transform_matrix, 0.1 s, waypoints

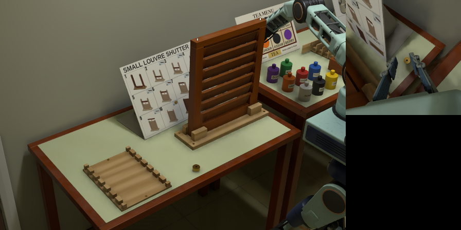R 729 -82 99, 32 50 -81, 84 -55 -1, 40. Base. Camera -685 1302 1169, 66 -51 -55, -61 -80 1
matrix: 0.449 0.835 0.318 0.729 0.671 -0.550 0.497 -0.082 0.590 -0.010 -0.807 0.099; gripper: 0.040
base: 0.000 0.000 0.000

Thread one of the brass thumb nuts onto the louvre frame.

matrix: 0.450 0.831 0.326 0.733 0.669 -0.556 0.493 -0.085 0.591 -0.003 -0.806 0.078
base: 0.000 0.001 0.000
